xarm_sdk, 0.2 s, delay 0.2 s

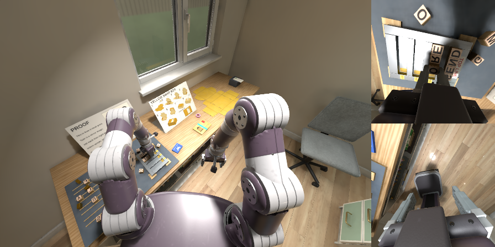R 329 -117 179, 0 0 -100, 0 -100 0, 94. L 425 285 64, -1 0 -100, 64 77 -1, 24. Base. Camera 21 7 854, 67 5 -74, 8 -100 0
right.set_servo_cartesian([329.4, -117.1, 178.9, 179.9, 0.1, 0.0])
right.set_gripper_position(850)
left.set_servo_cartesian([424.9, 284.8, 63.5, -179.5, -0.4, 140.4])
left.set_gripper_position(216)
base.move(0.0, 0.0, 0.0)

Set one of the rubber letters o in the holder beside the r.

right.set_servo_cartesian([329.6, -117.1, 178.8, 180.0, 0.1, 0.0])
left.set_servo_cartesian([422.5, 286.0, 53.1, -179.8, -0.1, 140.4])
left.set_gripper_position(107)
base.move(-0.1, 0.0, 0.0)
